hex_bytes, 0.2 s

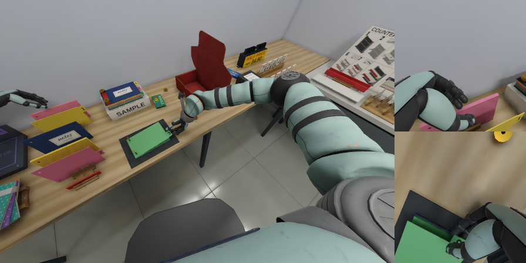R -113 506 349, -89 37 -26, 36 93 11, 12, tips 13 27 105, 18 52 106, 3 52 105. L -590 387 380, 54 79 29, 58 -9 -81, 19, tips 12 -24 104, 18 -55 105, 4 -55 105. Base. Camera 544, 3 82 56, 100 -4 0

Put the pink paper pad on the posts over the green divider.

84F82F6DC800800800D068008008008008198008008178027596FE82188E7F8884C3E800800800800800800800800800800800800
